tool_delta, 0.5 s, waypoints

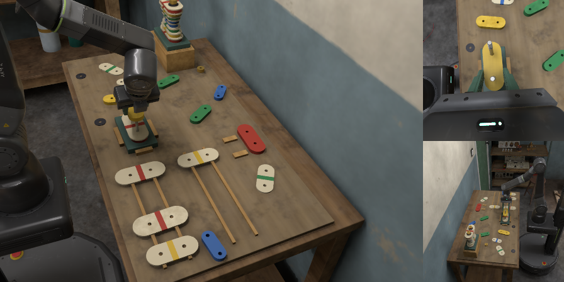R -190 698 907, -21 86 47, 92 0 40, 43. Camera 823, 3 67 74, 100 -4 0

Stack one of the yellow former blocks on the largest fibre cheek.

R471500548500500500488
